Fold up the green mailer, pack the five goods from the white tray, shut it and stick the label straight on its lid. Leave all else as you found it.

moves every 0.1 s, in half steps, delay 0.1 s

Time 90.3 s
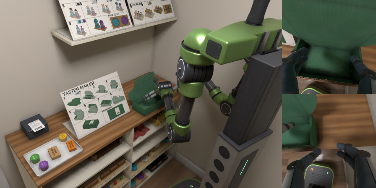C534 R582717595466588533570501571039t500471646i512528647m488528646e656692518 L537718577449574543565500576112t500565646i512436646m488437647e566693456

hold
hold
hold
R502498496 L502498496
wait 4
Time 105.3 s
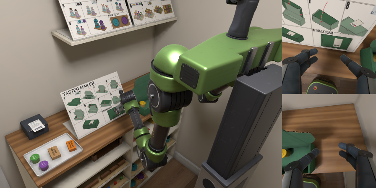C534 R569707616459582540570500571049t500466646i512533647m488533646e617676522 L484713523457582537566500575058t500538645i512463646m488463647e531692414

L399500393
L400500394497494499500
L400500394
L398498395497494499500
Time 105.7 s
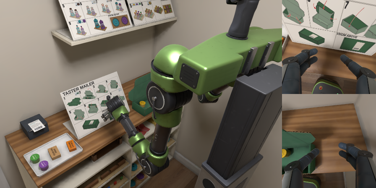C534 R569707616459582540570500571049t500466646i512533647m488533646e617676522 L466713504457583536564500577058t500538645i512463646m488463647e532693408

L398498395
L398498395496494498500
L400500394
L400500394496494498500
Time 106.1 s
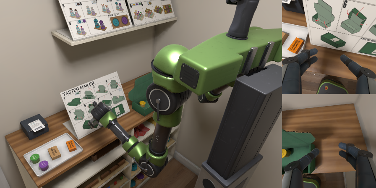C534 R569707616459582540570500571049t500466646i512533647m488533646e617676522 L451713490457584534562500578058t500538645i512463646m488463647e531693408

L400500394
L400498394499496498500
L400498394497496499500
L399498393497494499500
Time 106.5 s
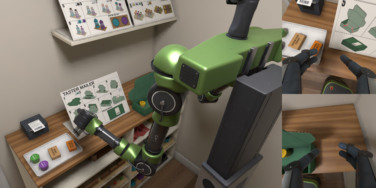C534 R569707616459582540570500571049t500466646i512533647m488533646e617676522 L435713473458585533560499580058t500538645i512463646m488463647e525692409

L400498394497494499500
L400498394497494499500
L400498394
L400498394496496498500
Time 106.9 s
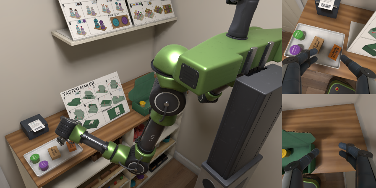C534 R569707616459582540570500571049t500466646i512533647m488533646e617676522 L419713456458585531558500581058t500538645i512463646m488463647e515691409

L400500394498494497500
L405504398
L412514406497494499500
L430538425
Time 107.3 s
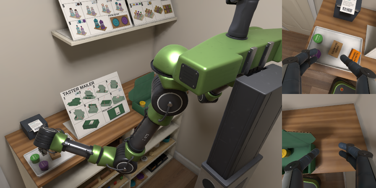C534 R569707616459582540570500571049t500466646i512533647m488533646e617676522 L401714438458586529556499583058t500538645i512463646m488463647e498685405

L451562445
L473556467
L487534482
hold
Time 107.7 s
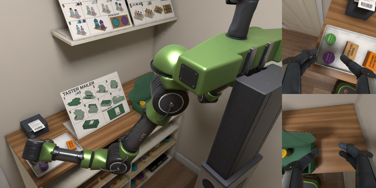C534 R569707616459582540570500571049t500466646i512533647m488533646e617676522 L394723431458586528555500583058t500538645i512463646m488463647e494683403

R502498499
L502500499
hold
L504512502
L508538505
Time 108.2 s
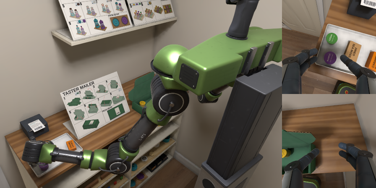C534 R569707616459582540570500571049t500466646i512533647m488533646e617676522 L394724431458586527555501583058t500538645i512463646m488463647e494683403

L510560506501500497500
L509564504
L505552501t500495500i500505500m500505500
L504538500
